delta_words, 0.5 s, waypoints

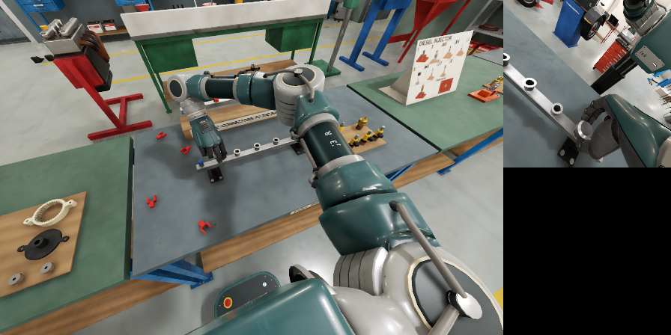R -118 442 387, 2 100 1, 52 0 -85, 31, tips 15 22 125, 24 68 125, 6 67 126, -10 41 66, -22 39 60. Base. Camera 551, 0 80 59, 100 0 0

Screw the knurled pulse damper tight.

R away 1 cw 7 close 19t502522494i498489497m500489496r500500497l501500498 B500500500
